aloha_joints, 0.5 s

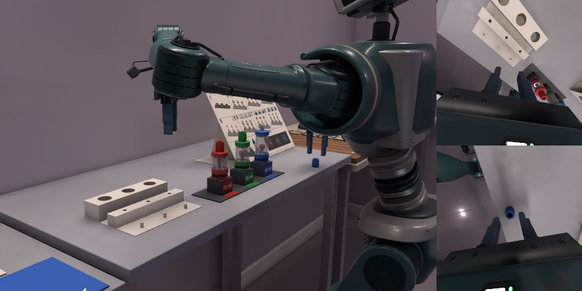R joints 75 82 -86 133 -99 83 141, 313 -312 56, 0 0 -100, 100 0 0, 40. L joints 108 63 -93 109 -78 100 -104, 418 296 213, 0 0 -100, 50 -87 0, 36. Torso joints 404. Base. Camera -305 1053 406, 59 -78 -22, -79 -61 0
[1.879, 1.103, -1.618, 1.900, -1.362, 1.739, -1.807, 0.33, 1.306, 1.423, -1.510, 2.315, -1.734, 1.452, 2.468, 0.37, 0.404, 0.000, 0.000, 0.000]

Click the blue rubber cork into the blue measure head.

[1.880, 1.145, -1.610, 1.868, -1.377, 1.766, -1.877, 0.33, 1.304, 1.421, -1.511, 2.313, -1.737, 1.450, 2.469, 0.37, 0.404, 0.000, 0.000, 0.000]
